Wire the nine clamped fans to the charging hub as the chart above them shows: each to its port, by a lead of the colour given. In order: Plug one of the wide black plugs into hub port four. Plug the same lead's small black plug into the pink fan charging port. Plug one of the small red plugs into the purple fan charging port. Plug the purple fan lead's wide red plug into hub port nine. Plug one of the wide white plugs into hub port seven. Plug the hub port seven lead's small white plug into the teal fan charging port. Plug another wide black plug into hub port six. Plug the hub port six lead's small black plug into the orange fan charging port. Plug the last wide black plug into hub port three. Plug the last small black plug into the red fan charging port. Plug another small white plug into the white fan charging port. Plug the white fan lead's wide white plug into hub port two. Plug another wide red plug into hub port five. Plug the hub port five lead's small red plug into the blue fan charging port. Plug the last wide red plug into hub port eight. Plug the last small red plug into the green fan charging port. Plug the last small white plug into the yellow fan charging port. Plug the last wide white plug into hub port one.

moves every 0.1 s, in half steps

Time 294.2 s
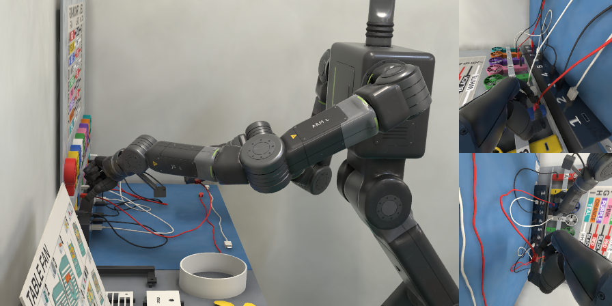C513 R481619686453565560422500438005t517533606i518561608m507546562r490543556l478542551e565621727 L417620641424564493509500400008t520470606i519439608m506455563r490457556l478458551e523579587

L523504503t498499500m500501506r500502503l500501504e507504479
L520498501i499500499m500502507r500502506l500501503
Lm500501507r500501504l501501505
Lt499500500m500500505l501500503
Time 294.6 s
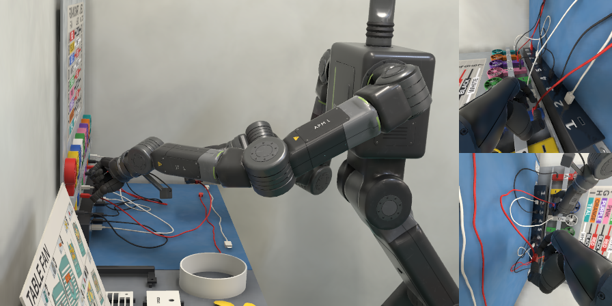C513 R481619686452565560422500438005t517533606i518561608m507546562r490543556l478542551e565621727 L420621641424564493510500400006t518469606i518438608m507457571r490459561l478460556e524580583

Lr500500502l500500503
Lr500500502l500500502
Lm500499501r500500502
L502500500t500495500i501505500r500501503l501501502
hold
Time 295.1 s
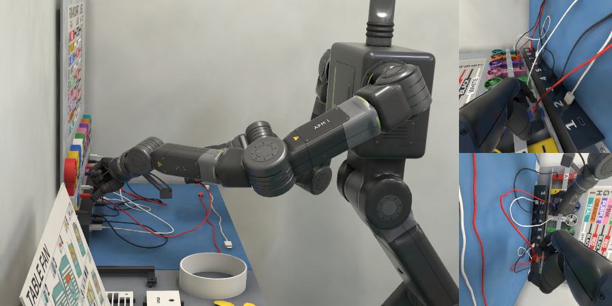C513 R481619686453565560422500438005t517533606i518561608m507546562r490543556l478542551e565621727 L420621641424564493509500400005t518468606i518439608m507456574r490459564l478460559e524580583

L502502500i501505500
Li500503500
L500498500
L496494501t500499500
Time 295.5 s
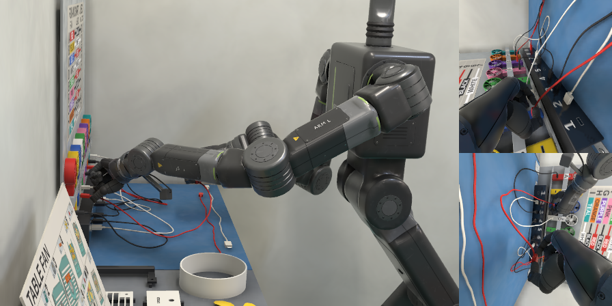C513 R481619686453565560422500438005t517533606i518561608m507546562r490543556l478542551e565621727 L420622641424564493509500400000t518464606i519444608m507456574r490460566l479461560e524580583

L494492499t500501499i500502499
L492494497t500497498i501505498m500500498r500500498l500500498
L489496495t500501500i500501500m500500501r500500501l501500500
L489496493t500498499i500502499m499500500r500500499l500500499
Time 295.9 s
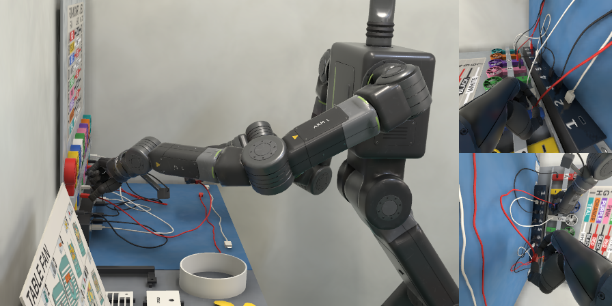C513 R482619686452565560422500438005t517533606i518561608m507546562r490543556l478542551e565621727 L419621641424565493509500400000t518463605i519446607m507456573r490460565l479461559e524580585

L485492492t500495498i501504498m500500497r500500497l500499498
L481490492t500494498i501505498r500500497l501500497
L481492494m500500497r500500497l501499497
L483500496t499494498m500500497r500500497
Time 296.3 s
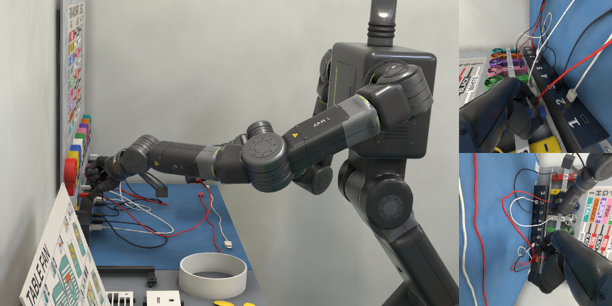C513 R482619686452565560422500438005t517533606i518561608m507546562r490543556l478542551e565621727 L418620641424565493509500400000t519463604i519446606m506456570r490460562l479460556e523579586

L487502496m500500497l500500498
L491500493m500500497r500500497l500500498
L491498491m500500497l500500498
hold
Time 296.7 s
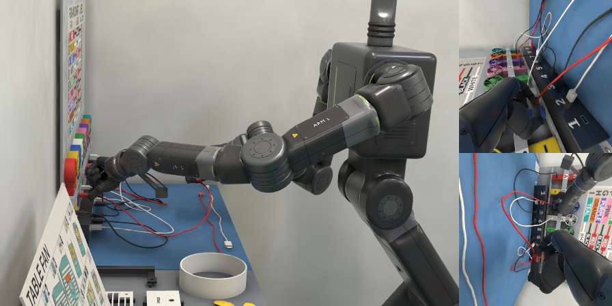C513 R482619686452565560422500438005t517533606i518561608m507546562r490543556l478542551e565621727 L418621641424565493509500400000t520463604i519446606m506456566r490460559l479460553e523579586

Lm500500497r500499498l500499498
hold
Lm500499498
R496500499500498500500 Lt499495499r499499499l500499499
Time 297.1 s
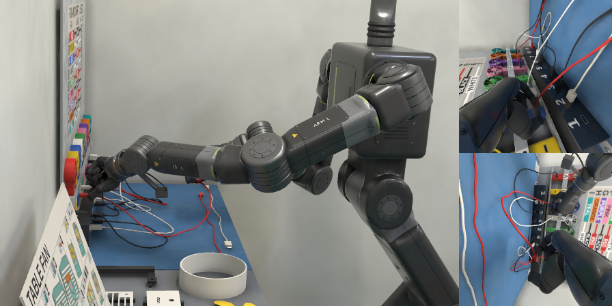C513 R482619686452565560422500438005t517533606i518561608m507546562r490543556l478542551e565621727 L418621641424565493509500400000t520463604i519446606m506455563r490459557l478459551e523579586

R477502497502484500500 L493498493t498499500i500501500m500500502r500500501l500500501
R459504493502470502500 L497498492t498505502i499493501m500502507r500501504l501502505
R445504493500460500500 L499500494t498509502i498488501m500501507r500501508l501502504
R445502493500458500500t502513493i503487493 L505498495t498511503i498487501m500500506r500500505l500501506
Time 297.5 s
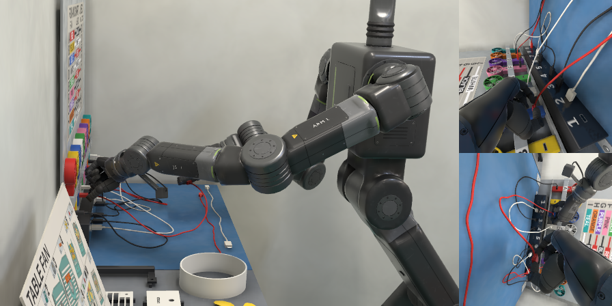C513 R474620684441564550435500424005t517533606i518561608m507546562r490543556l478542551e561619734 L418621640424564493509500400006t518468606i518438606m506457570r490460563l479461556e523579585

R445500493500458500500t502515492i503485491 L512492500t498511503i498489502m500500505r500501503
R447502493500458500500t502517490i503483489 L525486503t499504500i499496501m500500504r500500502l500500503
R449500492498458500500t502519489i501481488 L537472505i500500501r500500502
R449500492498458500500t503521487i501480486 L547464504i500502500
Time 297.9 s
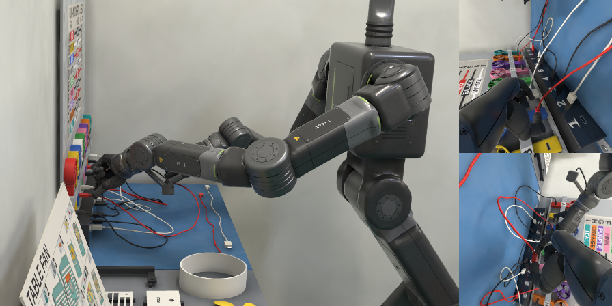C513 R462621682430564532459501409004t516534606i520561609m507546562r490543556l478542551e552613745 L423617641424564493509500400015t517474607i517431608m506457574r490460565l478461559e525580581

R449500492498458500500t504522486i503479485 L564458508
R449502492500458500500 L576462509500498498500
R447502493500456500500 L586468509500494498500
R451500494498460500500 L579474506500490500500
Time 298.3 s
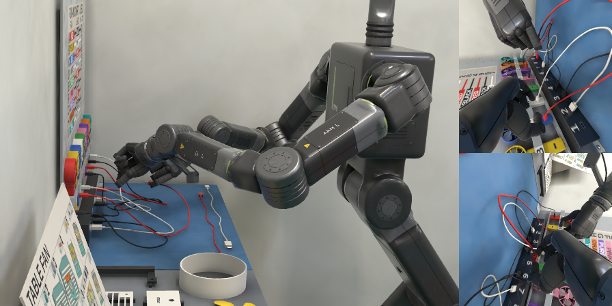C513 R452622680424564511486501401005t516533606i518561609m507546562r490543556l478542551e541603755 L437611643424565491512500401015t517474606i517432608m506457574r490460566l479461559e530582572

R468498498498474500500 L553486501500492500500
L522492499
R500498498t504521486i505480486 L504496499500498500500
Rt503517490i503483490m500500499r500501499l500500499 L502498500
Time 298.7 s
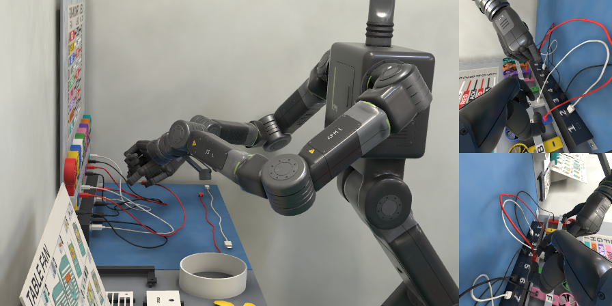C513 R449622679423564505494500400005t517533606i518561608m507546562r490543556l478542551e536598758 L441610643424564488515500401015t517474606i517432608m506457574r490460566l479461559e534585570

Rt502513493i502488493r500501498
Rt501510494i501489494r500501499
hold
Rm500500501r500500501l500500501
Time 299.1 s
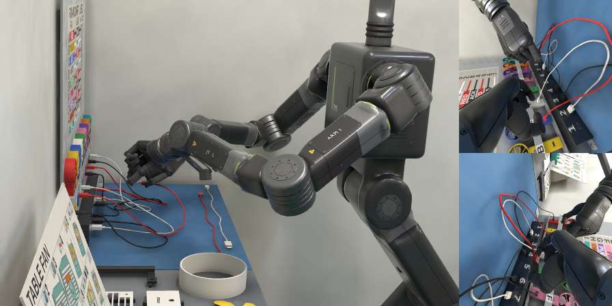C513 R449622679423564505494500400005t517533606i518561609m507546562r490544555l478542550e536598758 L441610643424564488515500401015t517474606i517432608m506457574r490460566l479461559e534585570

hold
R504496498
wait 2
R502498500
hold
Re505510493
Re517530474
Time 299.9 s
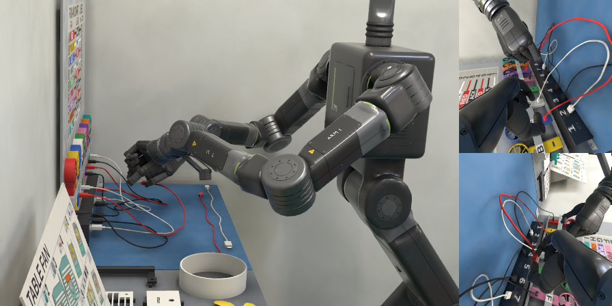C513 R449621679423564505494500400005t517533606i518561609m507546562r490544556l478542551e537598758 L441610643424564488515500401015t517474606i517432608m506457574r490460566l479461559e534585570

Re529548456
Re533556443
Re534554435
Re533550427
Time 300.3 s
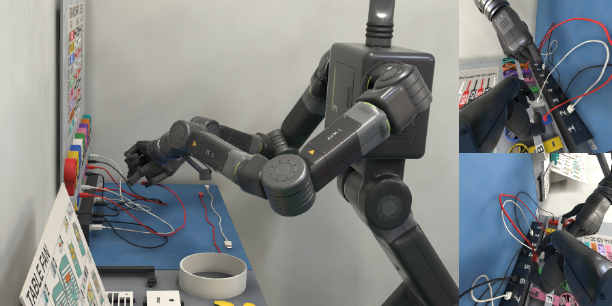C513 R449621679423564505494500400005t517533606i518561609m507546562r490544556l478542551e543608748 L441610643424564488515500401015t517474606i517432608m506457574r490460566l479461559e534586570

Re532546421
Re532542415
Re527536412
Re520524435
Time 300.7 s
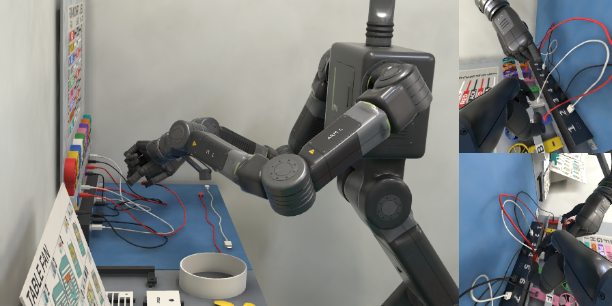C513 R449621679423564505494500400005t517533606i518561609m507546562r490544556l478542551e549616733 L441610643424564488515500401015t517474606i517432608m506457574r490460566l479461559e534585570

hold
hold
hold
hold
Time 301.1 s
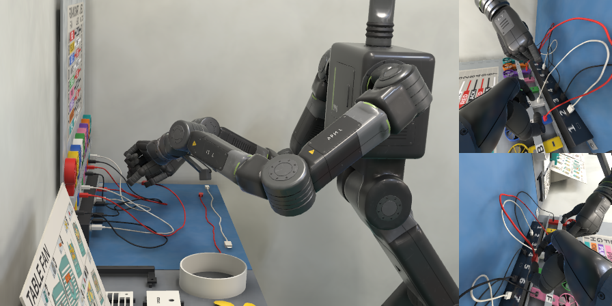C513 R449621679423564505494500400005t517533606i518561609m507546562r490544556l478542551e550617729 L441610643424564488515500401015t517474606i517432608m506457574r490460566l479461559e534585570

hold
R481498496500484500500 L520498496500486500500
R461502493500470500500 L537498491500472500500
R447508495500464500500t502512494i502488493r500499500 L547498488500462500500
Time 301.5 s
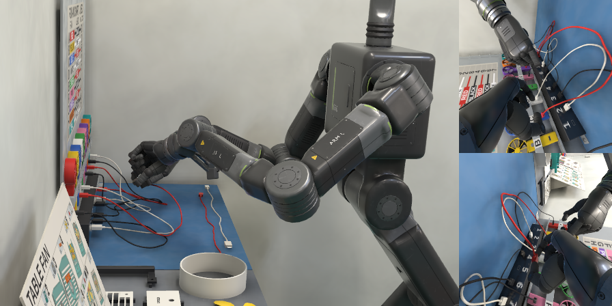C513 R444622678423564496506501400005t517533606i518561609m507546562r490544556l478542551e545615732 L446610642426565480526500403015t517474606i517432608m506457574r490460566l479461559e536589570

R447520495500468500500t502511494i502489493l501500500 L545498486500458500500
R447538495500478500500t502513493i503487492e450476490 L544498484500458500500
R449554492500488500500t502512494i503488493 L544498484498458500500
R450564490 L544500482498458500500
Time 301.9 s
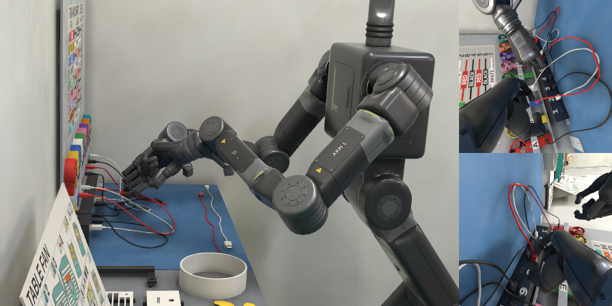C513 R433631676425564485520501402005t517533606i520560608m507546562r490543556l478542551e535610731 L454610638435565460552500415015t517474606i517432608m506457574r490460566l479461559e541597575

R451562492t502514493i502486492 L542500485498458500500
R457548491t502517491i501483490 L542500485500458500500
R465530492t502519489i499482488 L545498486500458500500
R477512495t503521487i497480487 L545500486498460500500e508518533
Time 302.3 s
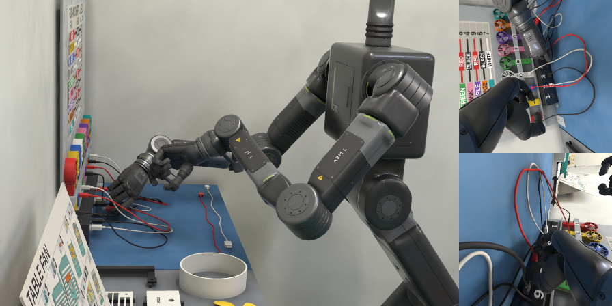C513 R425639675425564485520501402004t517533606i521560608m507546562r490543556l478542551e528607726 L462610634447565446571500430015t517474606i517432608m506457574r490460566l479461559e544603581

R488504498 L543500487498462500500e504514532
Rt504517491i502483489m500500499r500501499l500500499 L533500490498470500500
Rt503512494i501487492 L523498493498478500500
Ri501487493 L512498497
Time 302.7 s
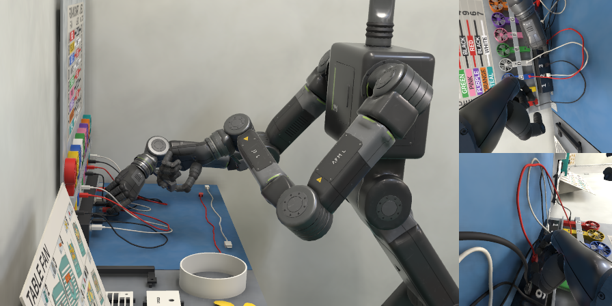C513 R424640675425564485520501402005t516533607i519560609m507546562r490544555l478542550e527606725 L469610632459564435585500447015t517474606i517432608m506457574r490460566l479461559e545605586

L506498497500496500500
Rm500500501l500500501
hold
hold
R500496500
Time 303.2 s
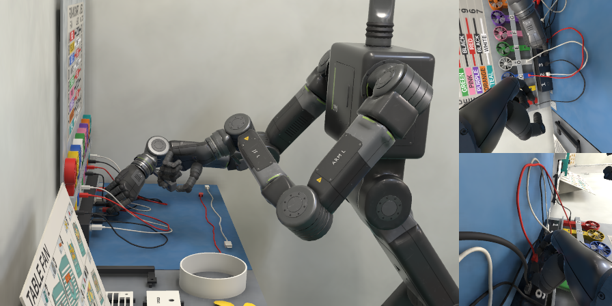C513 R423640675425564485520501402005t517533607i518560609m507546562r490544555l478542551e527606725 L469611632460564435585500447015t517474606i517432608m506457574r490460566l479461559e545605587

R496494501498500498500
R492494499
R492496499500500500500
R494498499
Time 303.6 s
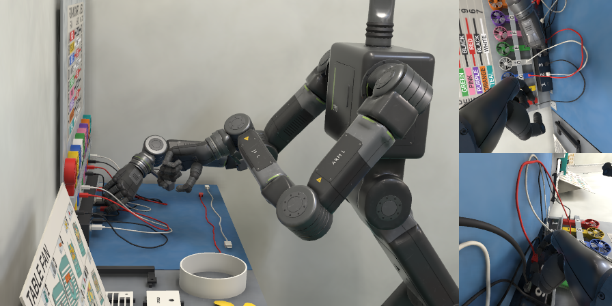C513 R422640675425564485520500402005t517533607i518560609m507546562r490544555l478542551e525605724 L469611632460564435585500447015t517474606i517432608m506457574r490460566l479461559e545605587

R496496501
R499498496502500500500
R501498494
R499498496
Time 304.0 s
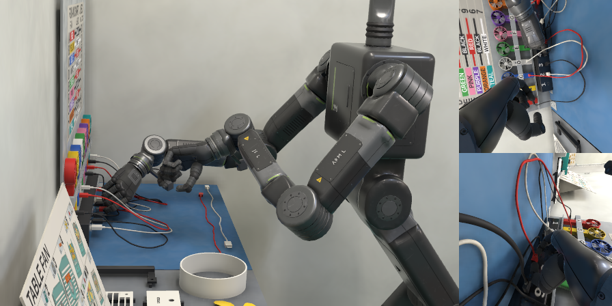C513 R421640674425565486520501402005t517533607i518560609m507546562r490544555l478542551e525604724 L469611632460564435585500447015t517474606i517432608m506457574r490460566l479461559e545605587

R496498502
R496498501
R498498496
R498498496
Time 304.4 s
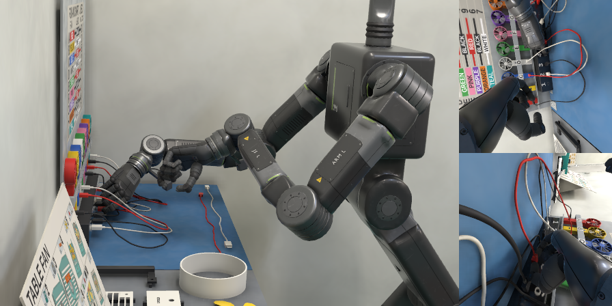C513 R420640675425565486520501402005t517533607i518560609m507546562r490544555l478542551e524603723 L469611632460564435585500447015t517474606i517432608m506457574r490460566l479461559e545605587

R498498502
R498498500t502513493i503486492r499499501
R496498497502500502500t502516492i503484491
R494498499508496501500t503518490i504482489
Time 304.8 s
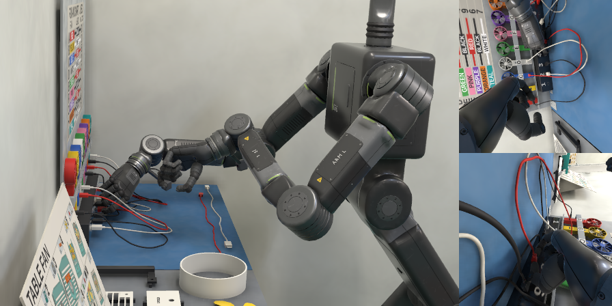C513 R420640674425564486520502402005t517533606i521560609m507546562r489543556l477542551e523603723 L469610632460564435585500447015t517474606i517432608m506457574r490460566l479461559e545605587

R494498501512494502500t503520489i503481487
R492502501504498501500t503522487i502479485
R492504499496504501500t504524485i505477484
R492496497498510500500
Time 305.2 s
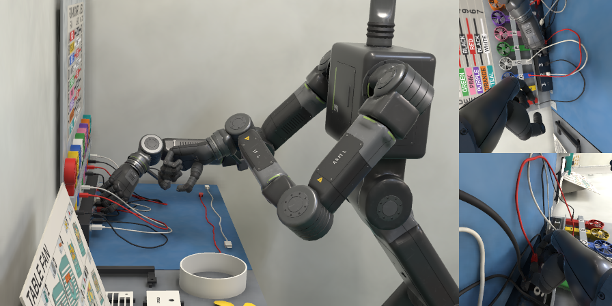C513 R420640674425564487520504402005t517533607i519560609m507546562r489543556l477542551e522602723 L469610632460564435585500447015t517474606i517432608m506457574r490460566l479461559e545605587

R491490495506510501500
R490494497508504501500
R490502499506498501500
R490504501504496501500
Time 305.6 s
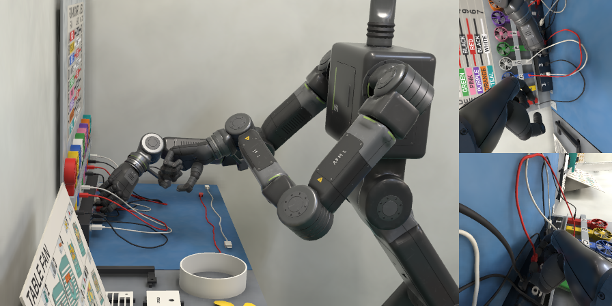C513 R419640674424565490519508402005t519533607i518560609m507546562r489543556l477542551e522602722 L470610632460564435585500447015t517474606i517432608m506457574r490460566l479461559e545605587

R490502501
R490500499
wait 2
R494498501t502523486i505479486m500499501l501499501
R496498501t500513493i502488493m500499505r501498503l500500502
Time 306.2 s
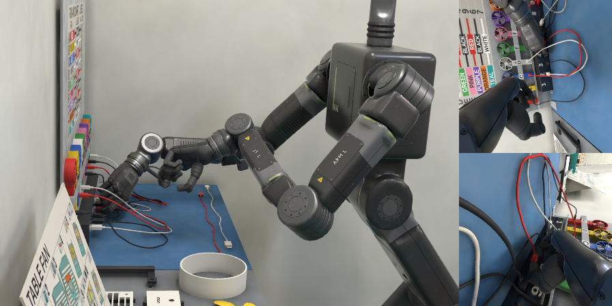C513 R419639674424565490520509402005t519533607i518560609m507545563r489543556l478542551e522602722 L469610632460564435585500447015t517474606i517432608m506457574r490460566l479461559e545605587

R500498500t499501499i500500498m500500507r500499505l502497505
R502498502t499497500i500504499m499499510r500499506l501498504
R506500501t499496501i500505500r500499504
R512502500t499497500m500499504r500500502l500500502
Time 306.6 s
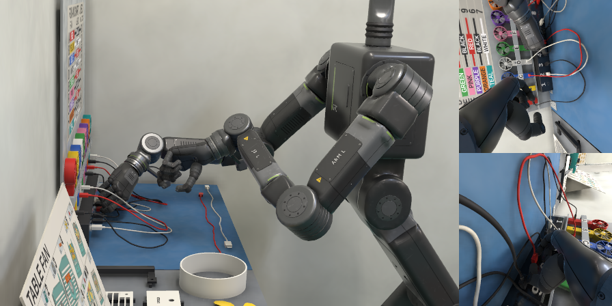C513 R419640675424564491520509402009t518529607i518563607m506543574r490541563l478540556e522602723 L469611632460564435585500447015t517474606i517432608m506457574r490460566l479461559e545605587

R518504500i499503500r500500502
R522504499500500500500t500501499r500500502l500500502
R522502501r500500502
R520500501i500499500r500500502l500500502
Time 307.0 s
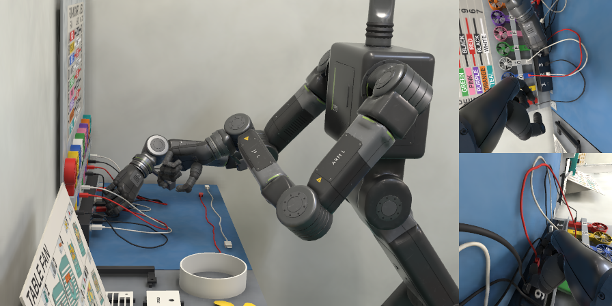C513 R423641675424565491520509402010t518530606i517566607m506543574r490541565l478539558e525605725 L469611632460564435585500447015t517474606i517432608m506457574r490460566l479461559e545605587

hold
Rr500499501l501500501
R502496500
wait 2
Rt500504500i501495500
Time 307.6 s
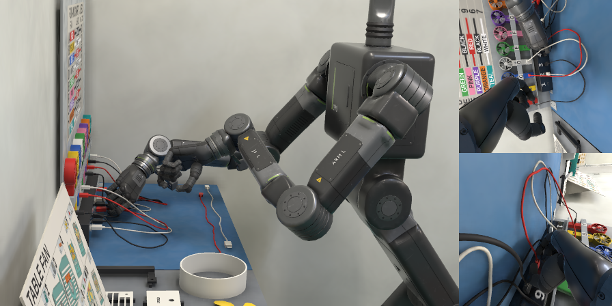C513 R424641675424565491520509402009t518530606i518564608m506543574r490540566l479539559e527605725 L469611632460564435585500447015t517474606i517432608m506457574r490460566l479461559e545605587

hold
Ri501495500
Rt500502500i500495500
hold
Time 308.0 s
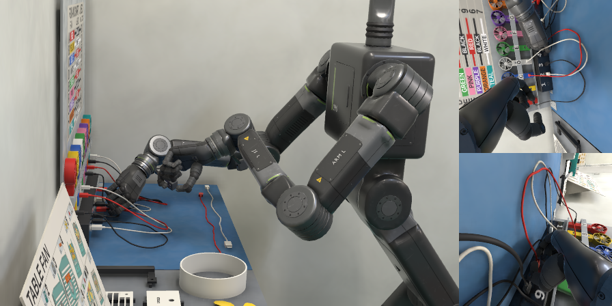C513 R424641675424565491519509402001t518535606i518558608m506543574r490540566l479539559e527605725 L469611632460564435585500447015t517474606i517432608m506457574r490460566l479461559e545605587

Rt500502500
Rt500502500
Rt500499500
Rt500501499i501496499m500500499r500500499l500500499
Rt500501500i500500501m500500501r500501500l500499500
Rt500502499i500498499m499500500
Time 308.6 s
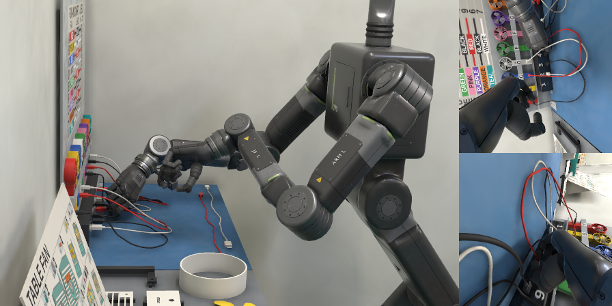C513 R424641675424565491519509402000t518536606i519555608m507543574r490540566l479539559e527605725 L469611632460564435585500447015t517474606i517432608m506457574r490460566l479461559e545605587

Rt500501501i500502500m500500501l500500501
R500498498i500501500
R496498499
R492496497r500499500
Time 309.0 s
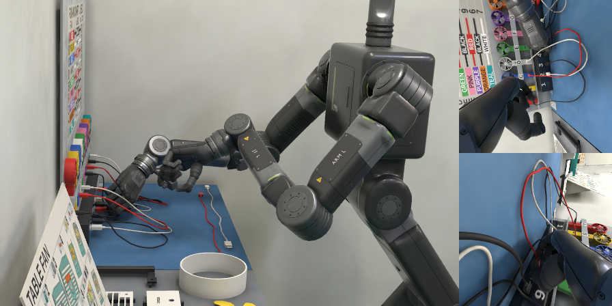C513 R424641675424565491519509402000t518537607i519556608m507543575r490541566l478539560e526605725 L469611632460564435585500447015t517474606i517432608m506457574r490460566l479461559e545605587

R488496500
R486494498
R482494498t498500500
R480490499
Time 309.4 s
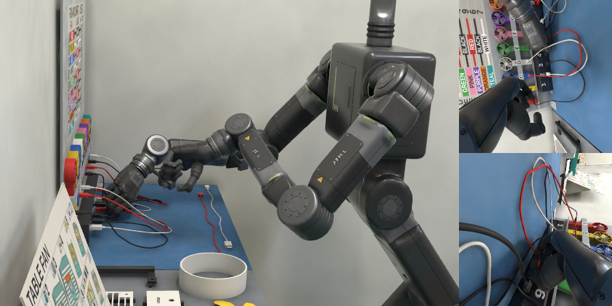C513 R423641675425565490520509402000t520538606i519556607m507543575r490540566l478539560e525604724 L470610632460564435585500447015t517474606i517432608m506457574r490460566l479461559e545605587

R478490499t498502500i500498500m500500499r500500499l501500499
R481494496t499504499i500496499m500500497r500500497l501500497
R485498496t499506498i501494498
R486498498m500500497r500500497l501500497
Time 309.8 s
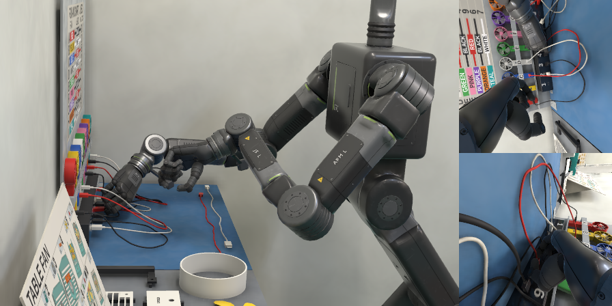C513 R422641675425565490520509402000t520539605i519556607m507543572r490540564l479539557e524603724 L470610632460564435585500447015t517474606i517432608m506457574r490460566l479461559e545605587

R488496500m500500497r500500497l501500497
R488494500t498504498m500500497r500500497
hold
Ri500495498m500500497r500501497l500500498
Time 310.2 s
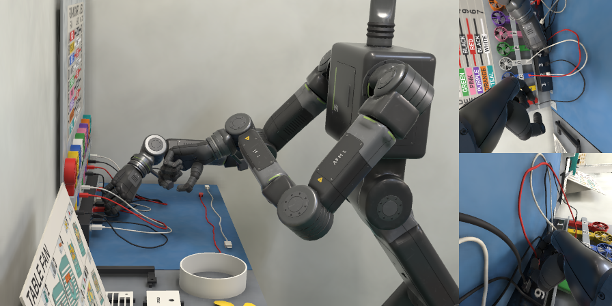C513 R422641675425565490520509402000t520539605i520555606m507543569r490540561l479539555e524603724 L469610632460564435585500447015t517474606i517432608m506457574r490460566l479461559e545605587

Rt498504499m500500497l500500498
Rm500500497r500501497l500501498
Ri501496499m500500498
R490494501t498500500i500499500m500500501r500500501l500500501
R494494501t498494501i499505501m500500506r500499504l500500503
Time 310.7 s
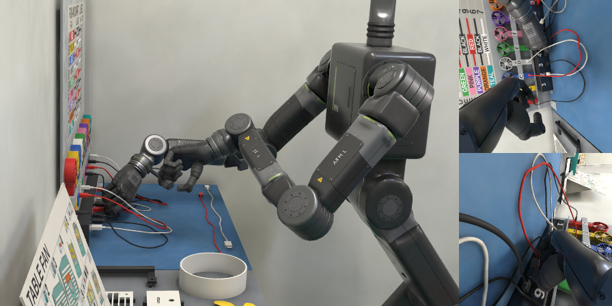C513 R422641675424565490520509402000t520539605i519555606m507543565r490541558l479540552e524603724 L469610632460564435585500447015t517474606i517432608m506457574r490460566l479461559e545605587

R498494502t497490502i498510501m500501507r500500508l500499507
R502494502t498489503i499510502m500500503
R512490502t498490503i499509502m500500502
R522484501498500500500t499496501m499500503
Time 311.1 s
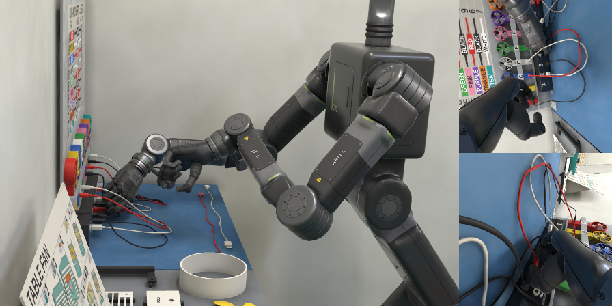C513 R423640675424564491520509402013t517527607i518567608m507543572r490540566l479539559e525604725 L469611632460564435585500447015t517474606i517432608m506457574r490460566l479461559e545605587

R535470504494500501500t500500499i500501500
R541454507490500499500i500498500m500500502 L504498500
R547436508488500498500t500501500
R549422508490500497500
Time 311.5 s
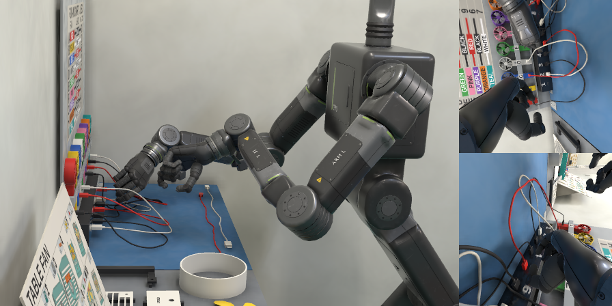C513 R429632676424564487519503402012t518528606i518566608m506543574r490540566l479539559e531607730 L469611632460564435585500447015t517474606i517432608m506457574r490460566l479461559e545605587

R551412506e521508526
R547410504496500499500
R537428503
R527448503
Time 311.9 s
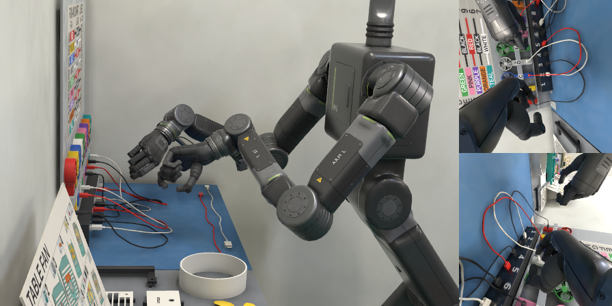C513 R439615678425564485519499402011t517528607i518565608m506543574r490540566l479539559e534608735 L469611632460564435585500447015t517474606i517432608m506457574r490460566l479461559e545605587

R514474500
R506488499
hold
hold
hold
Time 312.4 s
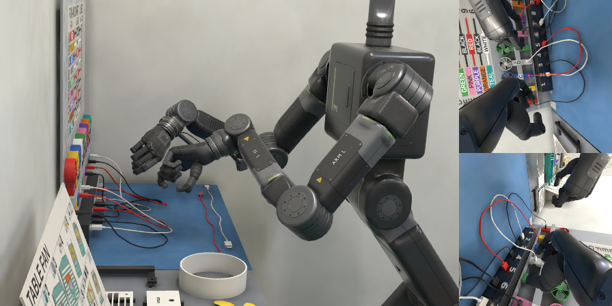C513 R440613678425565485519499402011t517528607i518565608m506543574r490540566l479539559e534608736 L469611632460564435585500447015t517474606i517432608m506457574r490460566l479461559e545605587

B503497500
B511489499
B519480499
B521477499
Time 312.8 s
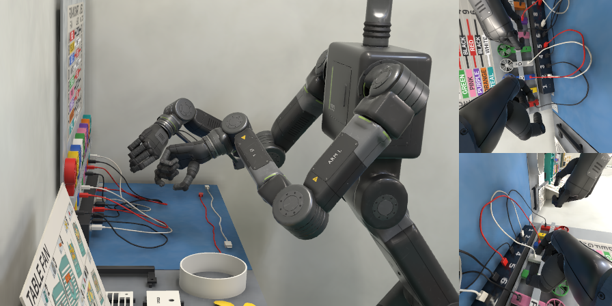C513 R436612681425564485519500402011t517528607i518565608m506543574r490540566l479539559e530608739 L466610635459564435585500447015t517474606i517432608m506457574r490460566l479461559e540605590

B515483499
hold
hold
hold
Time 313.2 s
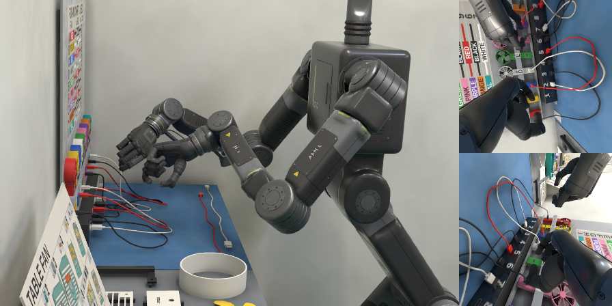C513 R430613686425565485519499402011t517528607i518565608m506543574r490540566l479539559e525608743 L460611640460564435585500447015t517474606i517432608m506457574r490460566l479461559e536605594

hold
R495504505500500500500
hold
hold
